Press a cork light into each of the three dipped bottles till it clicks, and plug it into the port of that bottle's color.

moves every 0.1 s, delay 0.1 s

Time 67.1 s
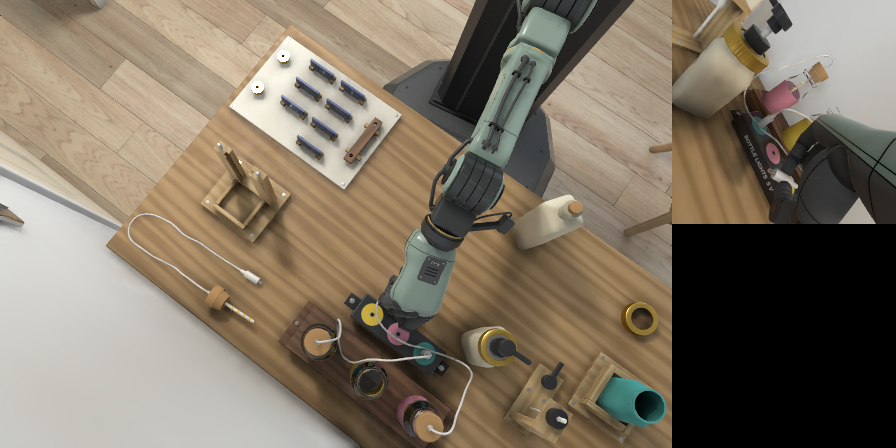C579 R523743265466593489473479406000t522541628i525568630m508554576r487552568e585697379

R484498499493517498500
R484500499493516497500i501494497
R484503500493514497500t501505498i501495497
R486505500494511498500
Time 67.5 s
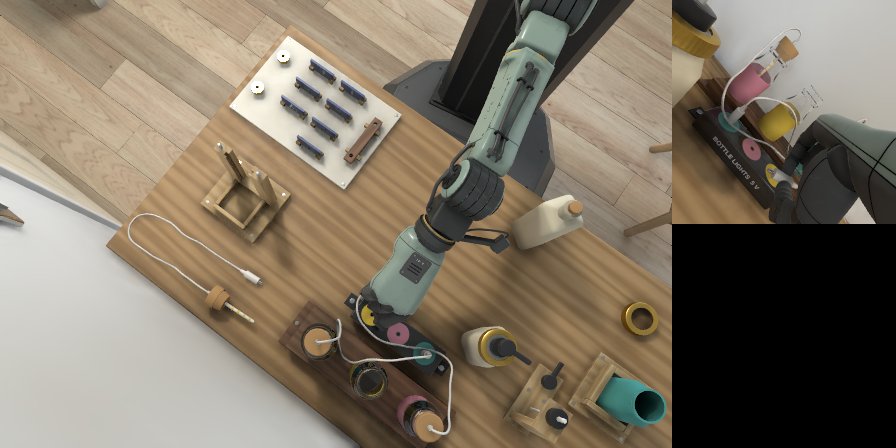C579 R516743265467594487450471418000t522542628i525568630m508554576r487552568e584697377

R491506500496508498500t501503499i501496498
R496505500498505499500t500502499i500497499m500500501r500500501
Rm500500503r500499502
Rr500499503
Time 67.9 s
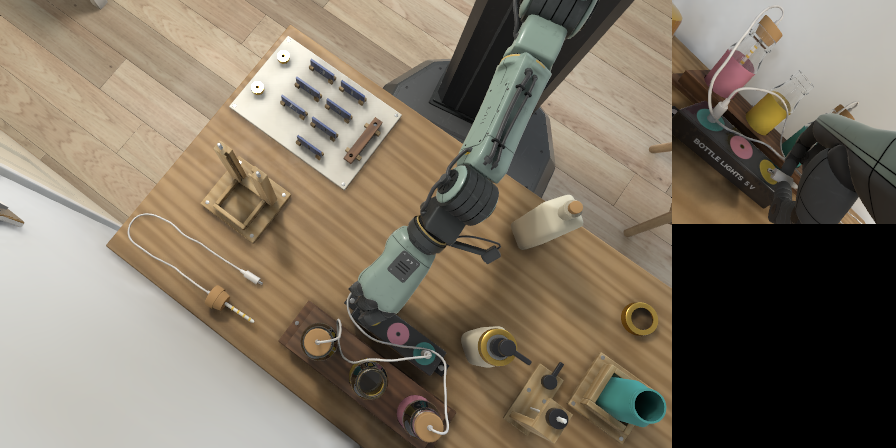C579 R514745265468594486443469424001t522541629i524568631m508554577r487551569e584697376

Rm500499503
hold
R500503500499499498500r500499501
R499509501496498494500i501498499m500500501r500499502
R499511501495497492500m500500502
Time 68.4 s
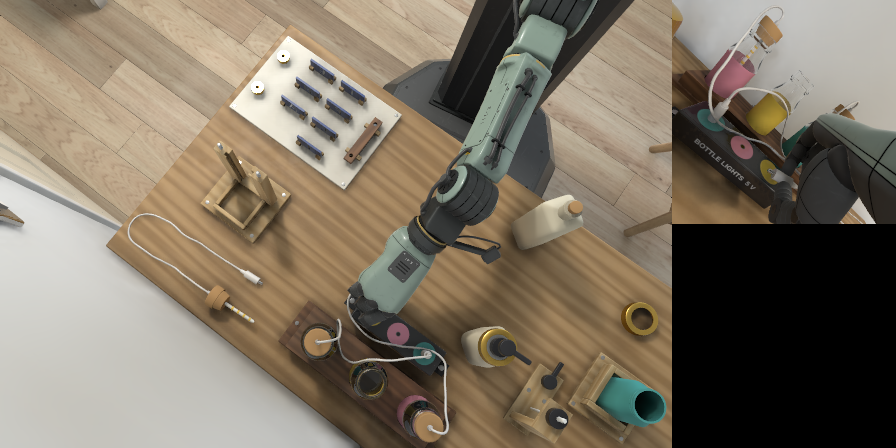C579 R514746265469594485443469424001t522541629i524568631m508553580r487550571e584697376

R499509500495498494500
R500507500495498494500
R500505501494497492500
R499504501493496490500
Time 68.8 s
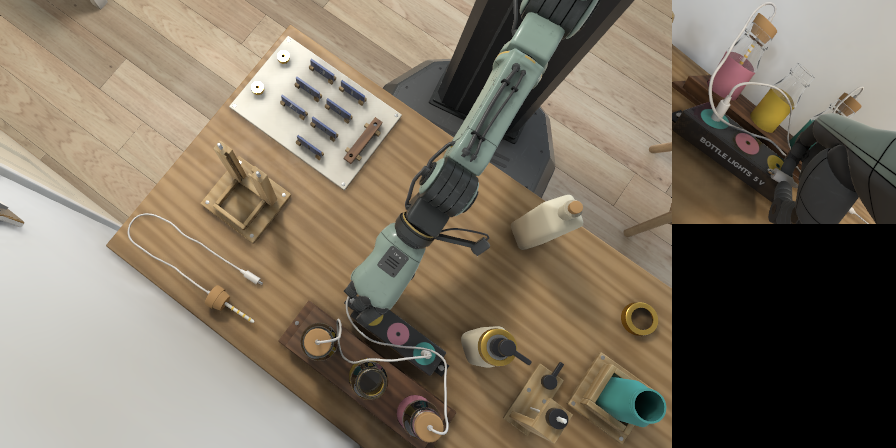C579 R514750265480595477443469424000t522541628i525569631m508553582r487550573e584697377

R499504501492495489500
R500504501492495488500t501502500i500496498
R500504501492495488500m500500499r500500499
R500503501491495487500t501503500m500500498
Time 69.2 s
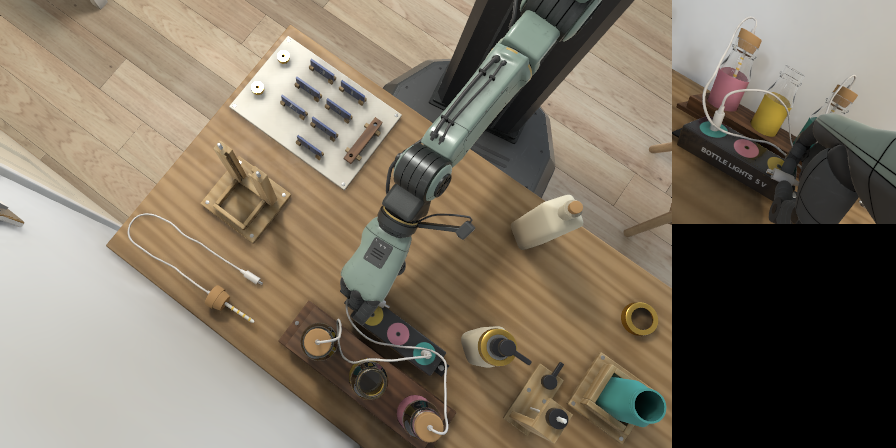C579 R514750264499593463443469424000t522541628i525569630m508553582r487550573e584697375

R500503501491495486500m500501497r500501498
R500504500491495486500i501496499r500501498
R500504500490494486500m500501498
R500504501490494486500
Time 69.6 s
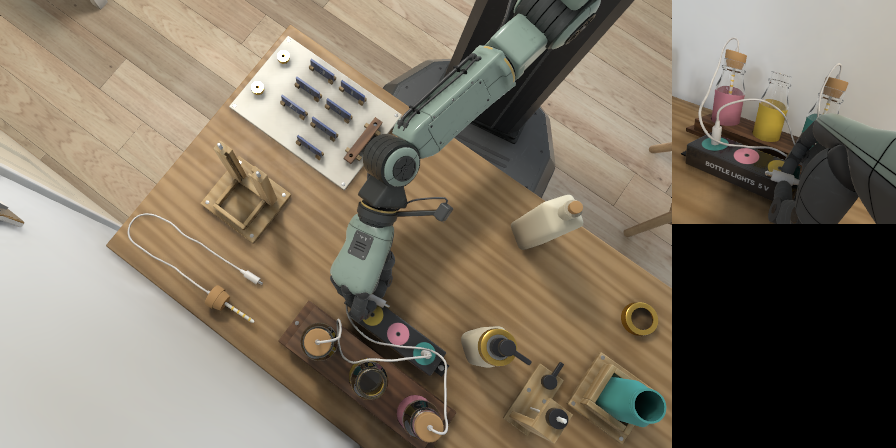C579 R515750264520584450443469424001t522541629i525569630m508554579r487551570e580697371

R501504500491494486500
R501504500491494487500
R501503500493496490500
hold
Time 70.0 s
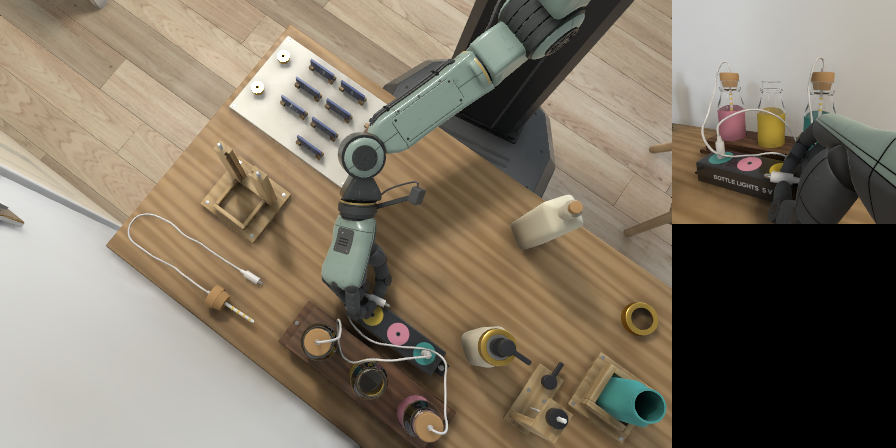C579 R515750264540570441443469424001t523541629i525569630m508554578r487551570e574697367

hold
hold
Rt501510495i501490495m500499501r500500501
Rt502520489i503482489
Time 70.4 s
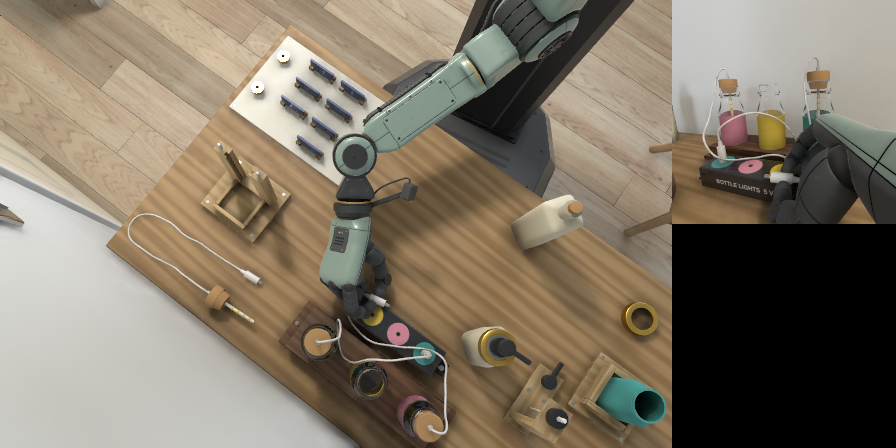C579 R516750264542569440443469424001t523541629i525569630m508554578r487551570e574697367

R501501500t504527483i506475483r500500499
R501500500m500501499
R502497499499498502500t504525485i505477485m500501497r500501497
R502493498498497505500t503521488i504480488r500501497
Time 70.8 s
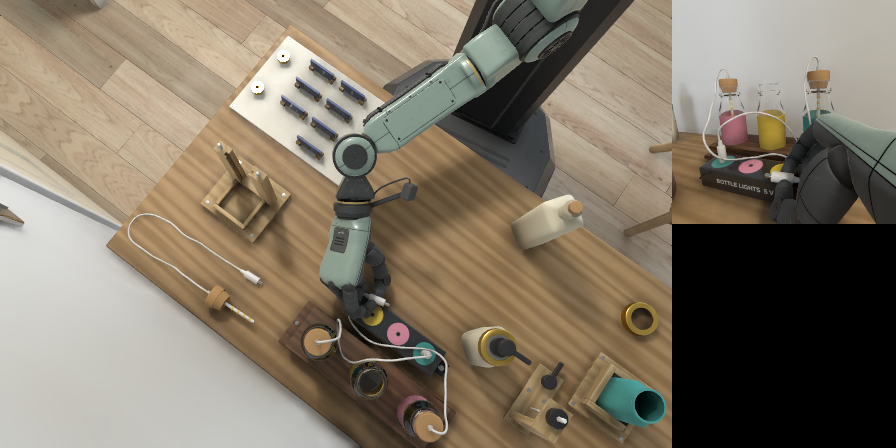C579 R516750264542569441443469424000t522543628i525567629m508553579r487551570e574697367

R503492497498496509500t502517491i503484491m500501497r500501497
R504492495498494513500t502514493i502487493m500501497r500501498
R505493494497493515500t502513494i502488494m500500498
R505494494497492515500m500499500
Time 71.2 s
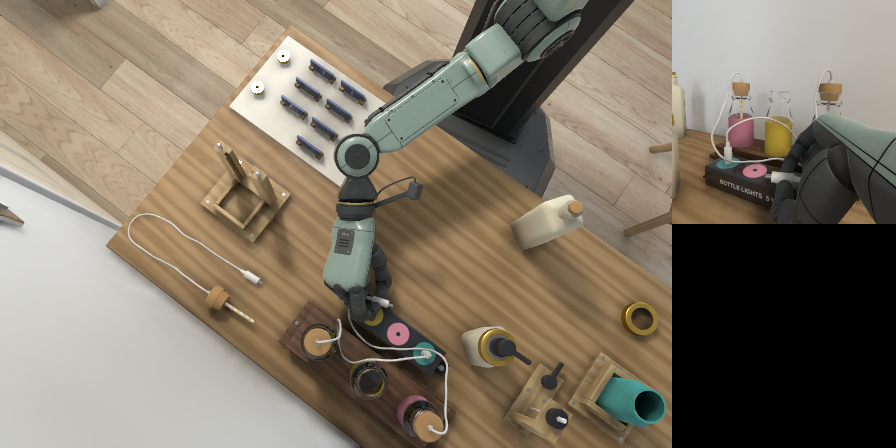C579 R517747262536573441453460421000t522543628i525568630m508555575r486552566e574697367

R506496495497492515500r500500501
R506497495497492515500
R506498495497492516500t503516492i501485491m500500501
R505498495496493516500t502513494i500487493
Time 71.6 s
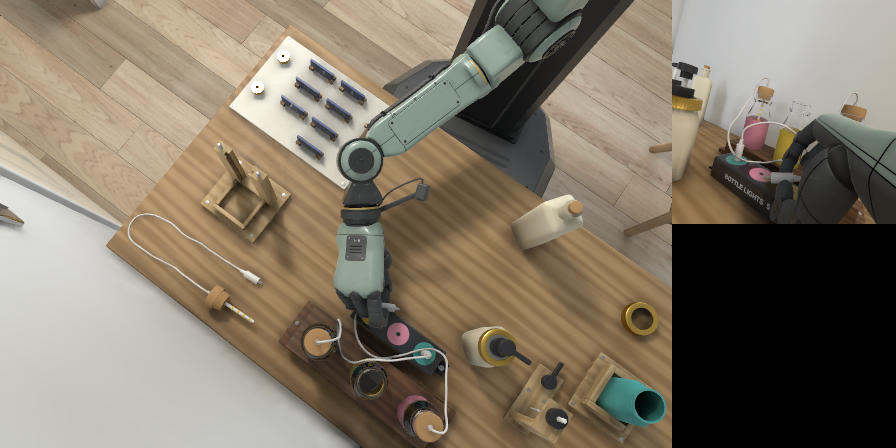C579 R519745259523578442477446419000t521543628i527568630m508554575r486552567e575697367

R505498496497493515500
R505498496497492515500t503516492i503485492
R505497496497492516500t503513494i503487493
R504496496497493516500t503515493i503486492
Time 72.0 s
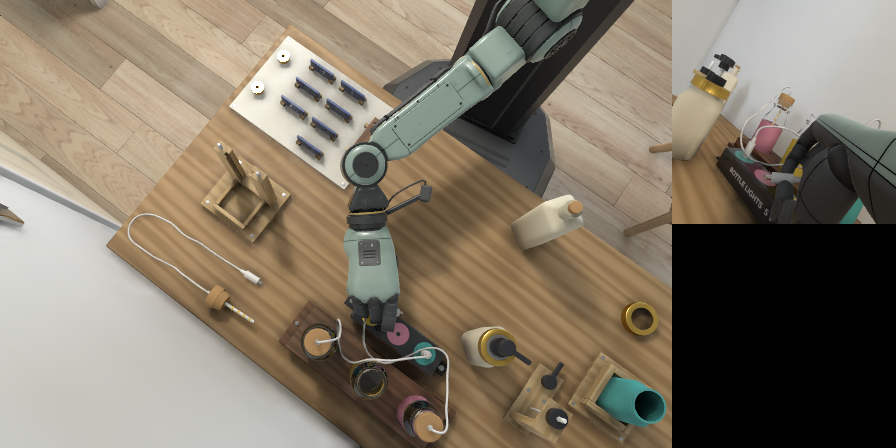C579 R521744257511579440501440420000t521543628i525568631m508554575r486552567e575697367

R503496496498492516500
R503496496498492515500t503513494i499487493
R503496496497492515500
R503496496497492516500t504516492i500485491
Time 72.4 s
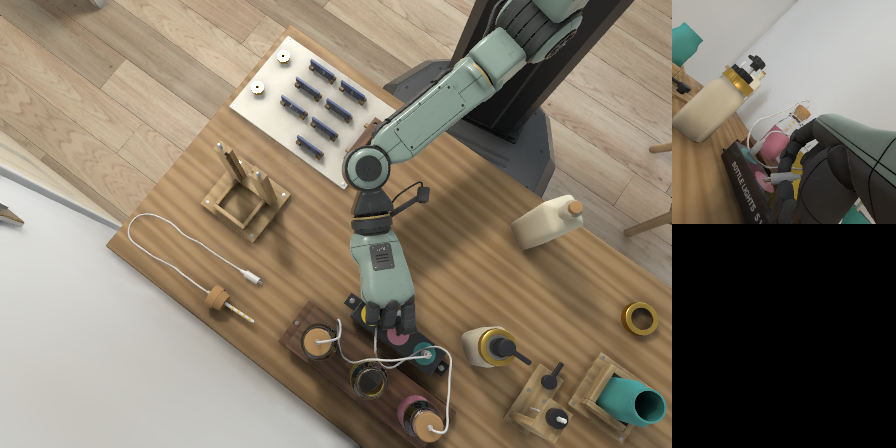C579 R521743256500579438522440423000t521543628i528567631m508554575r486552567e575697367

R503495496498492516500t503514494i503487493
R502495496498493516500t503515493i503485492
R502495496498493516500
R503496496498492515500t503516492i500484491
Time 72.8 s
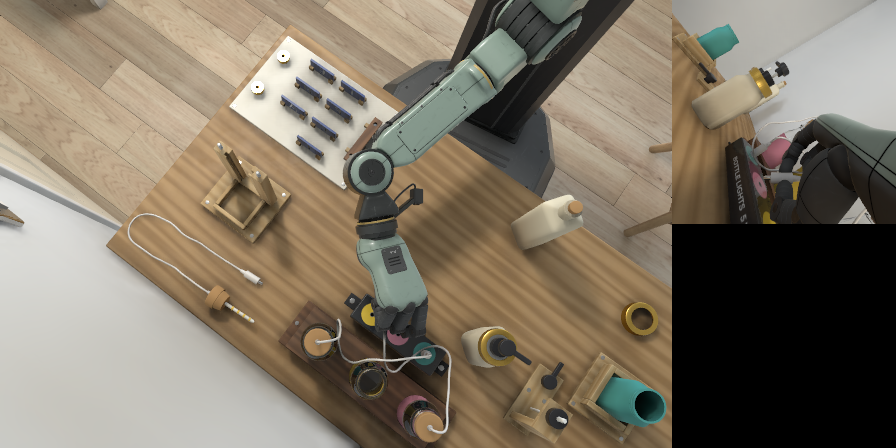C579 R522740253486574434548447430000t521543628i528568631m508554575r486552567e575697366

R502496495498492515500t503513493i500487492
R502496495498492516500
R502497495498492516500i503486492
R503498495498492515500t503517492i504484491
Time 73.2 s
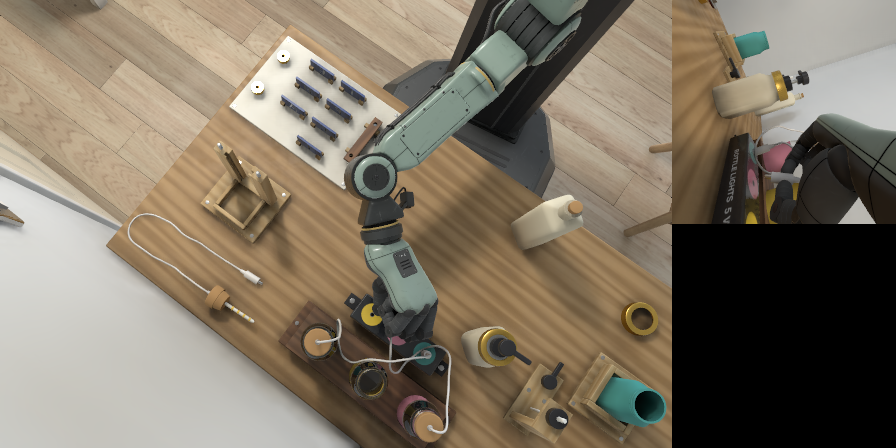C579 R523738251477568430568460439000t522542628i524568631m508554575r486552567e574697365

R503500494498492515500t503520490i504481489
R503501494498492515500t503519490i504482489
R503504496498492514500t503516492i503484491
R503507497499493513500t503514493i503487492
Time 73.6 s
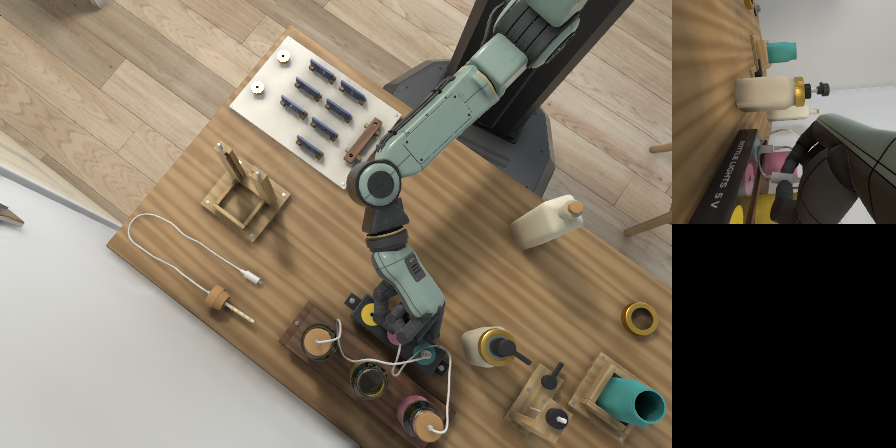C579 R524738249471560425581474448000t521543628i524567631m508554575r486552567e574697364

R502507499499495510500
R501505500499497506500t503514494
R500503500500498503500
R500501500
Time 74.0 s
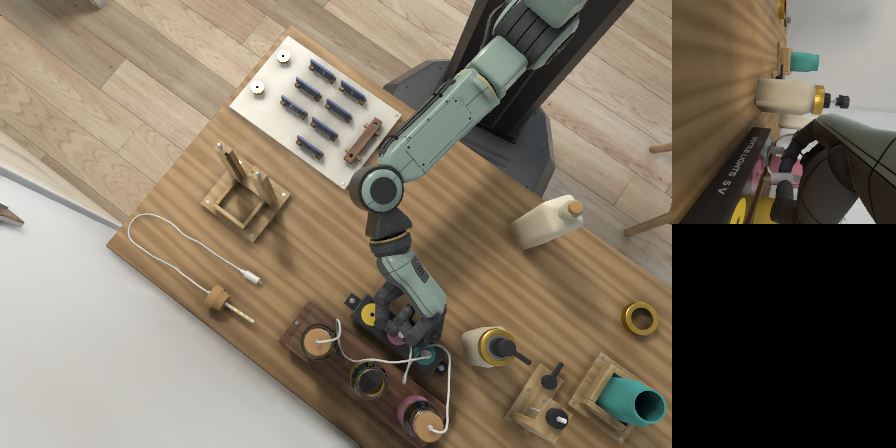C579 R524741248469554422588487455000t521543628i528567631m508554575r486552567e573697364

hold
hold
R500501500498501497500
R499501500496501493500
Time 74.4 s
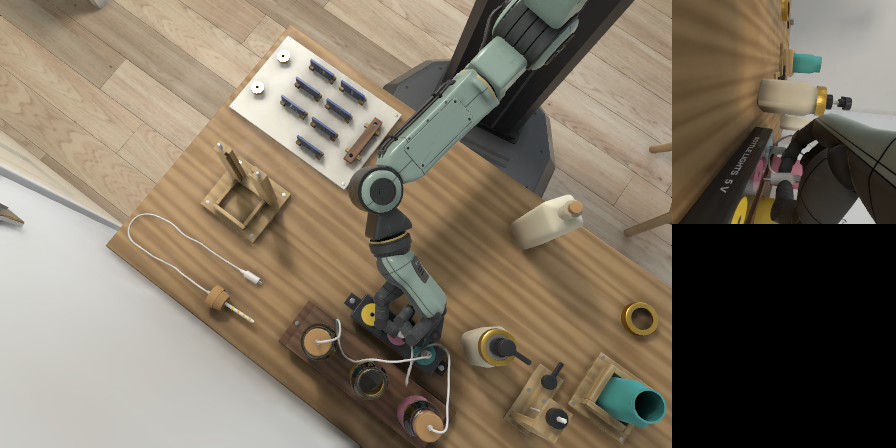C579 R524741248469554422589486456000t521543628i528567631m508554575r486552567e573697364

R499501500495500492500
R499502499495500492500
R499502499495500492500
R499501500495500493500
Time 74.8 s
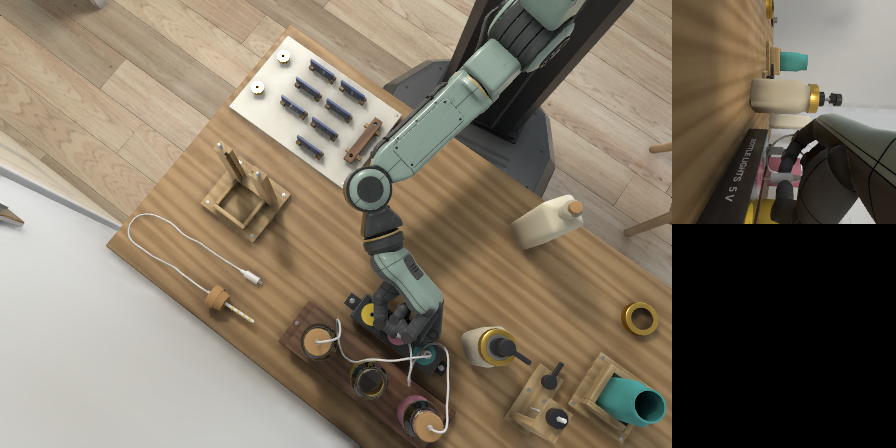C579 R524741247476551417585471457000t521543628i528567631m508554575r486552567e571696362

R499500500497500496500
R500500500t504514493
hold
hold
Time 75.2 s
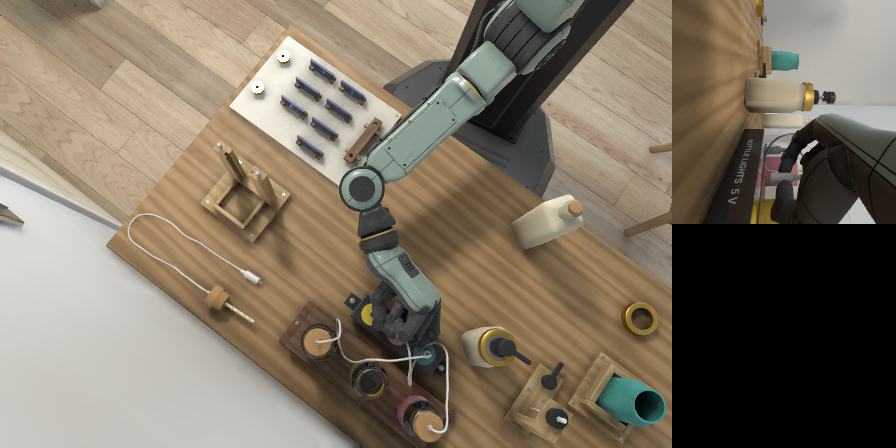C579 R524741247478549416584466458000t521543628i528567631m508554575r486552567e570696362

hold
R500501500500501501500
R500501500499501501500
R501502500
R500504500
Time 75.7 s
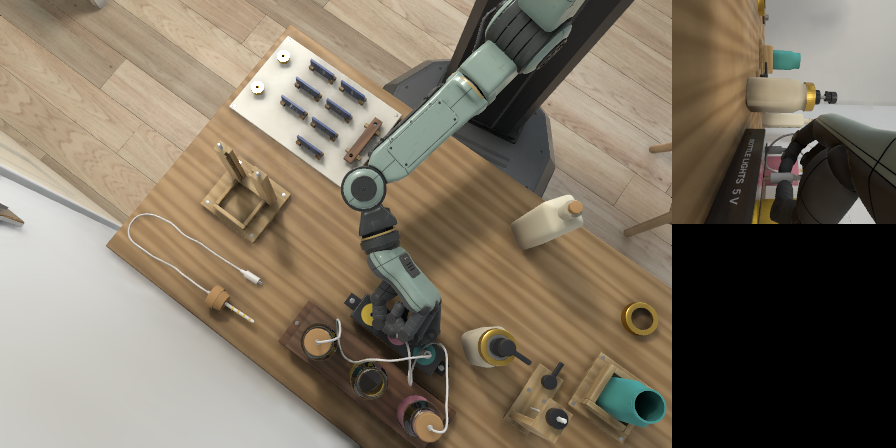C579 R524742247476548416584467457000t521543628i528567631m508554575r486552567e570696362

R500504500t505514493
R500504500
R500504500t505516493i499485492
Rt505518491i500483490
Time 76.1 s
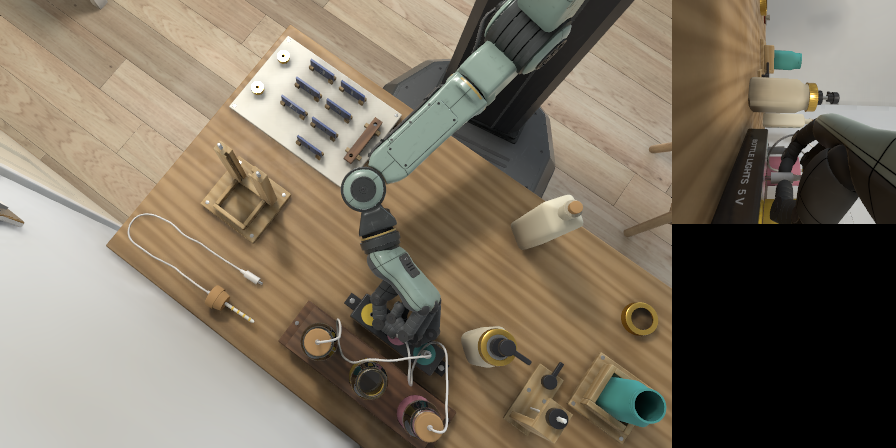C579 R524743247476548416584467457000t522543628i528567631m508554575r486552567e570696362

Rt505521489i499480487
Rt504522487i498479486
Rt505525485i503476483
Rt506527483i505474481
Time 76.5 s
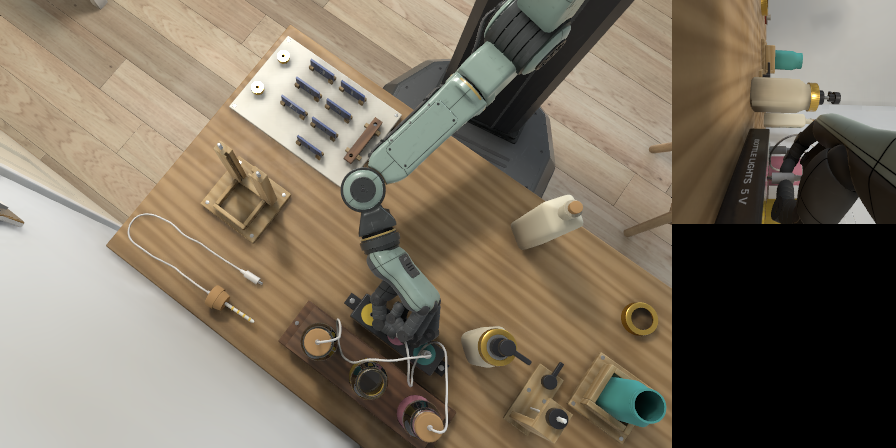C579 R524744247476549416584467457000t520544628i525568631m508554575r486552567e570696362

Rt506526484r500499501
R500500500t506519489i504481487m500499503r500498503
Rt504504497i501496496m500498508r500498506
R499500500t503494501i499507500m500500510r500496509
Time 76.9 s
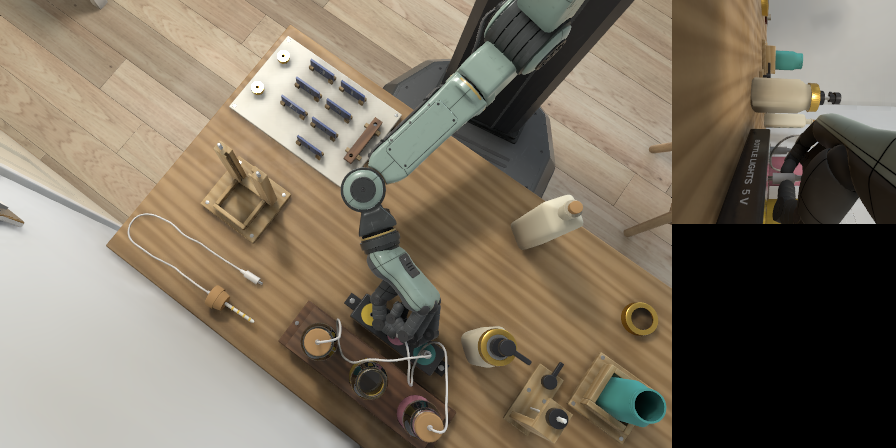C579 R524744248476549416584467457000t519544628i525568631m508553577r487551569e570696362

R500500500501500501500t503493501i499509500m500501509r500497508
R501500500504500504500t502493502i498509501m500500507r500499507
R501499500506499508500t501496501i499504500
R502499500507499510500t500499500
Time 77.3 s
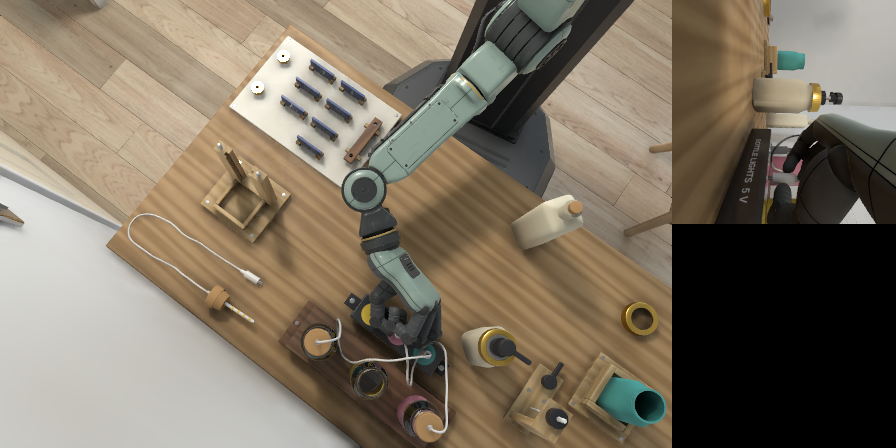C579 R524744248474551418586472456009t523536629i523577631m508552589r487548579e571696362

R502499500508500510500i500499500
R501499500509500509500
R501499499508499508500
R501500500504499505500
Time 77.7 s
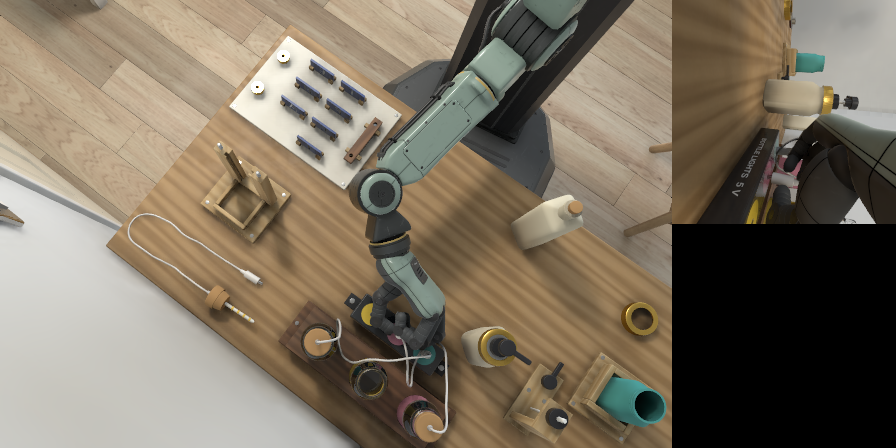C579 R524744248468556424588489455009t522536629i523577631m508552590r487548580e573697363

R500500500501500502500
R500500500
hold
Rt500501500i500498500
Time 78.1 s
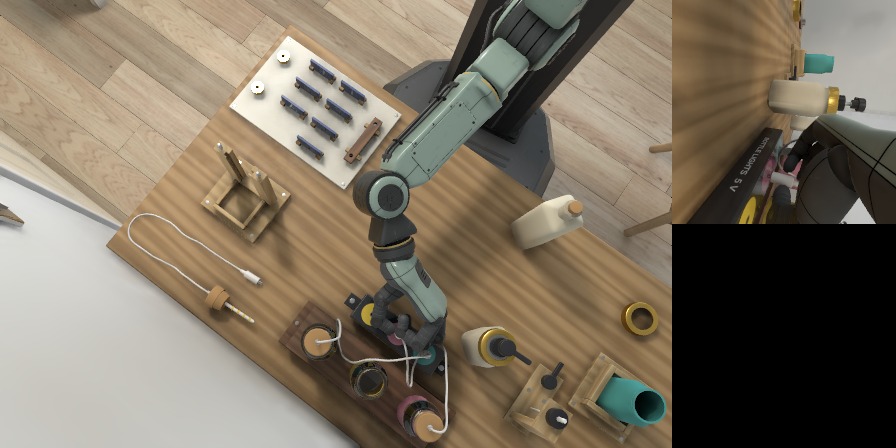C579 R524744248466557425589495455009t522536629i523577631m508552590r487548580e573697364

Rt500504500i501495500
Ri501495500
Ri501495500
Rt500502500i501495500
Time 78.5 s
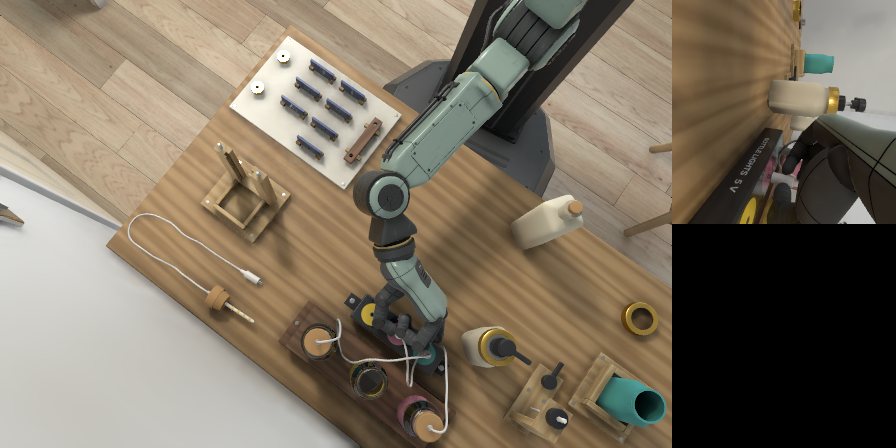C579 R524744248466557425589495455003t522539629i524572631m508552590r487548580e573697364

Ri501495500
Rt500498500i500495500
Rt501508496i501491495m500500498r500500498
Rt502520489i503483488m500500496r500500496
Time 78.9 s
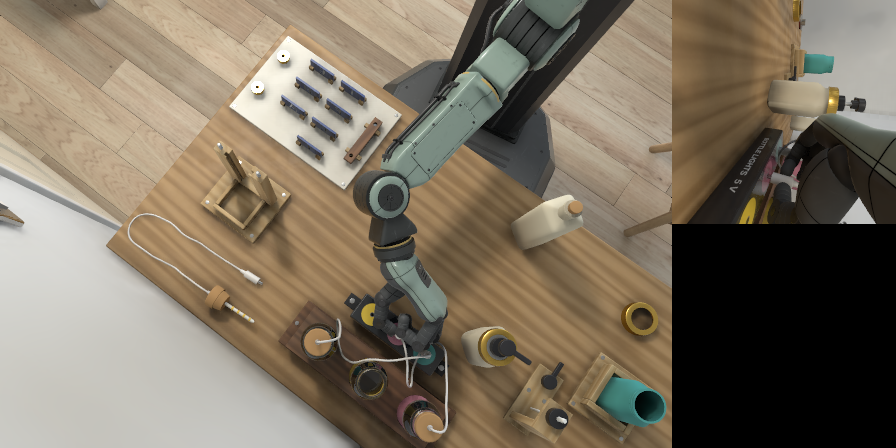C579 R524744248466557425589495455001t523539629i525567631m508552589r487548580e573697364

Rt503528483i505478482
Rt503526485i505478484m500500496r500500496
Rt504527484i505476483m500500496r500500497
Rm500500496r500500497
